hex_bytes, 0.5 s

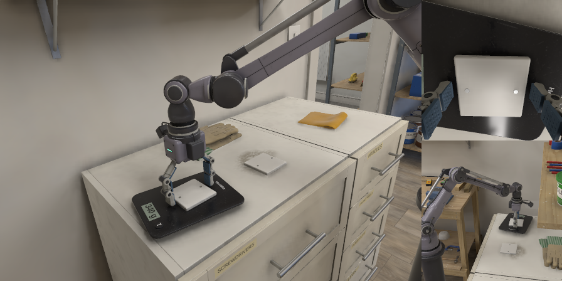R -72 367 545, 0 100 0, 76 0 65, 97. Camera 395, -3 41 91, 100 7 0

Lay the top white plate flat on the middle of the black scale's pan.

8017FD730800800800000
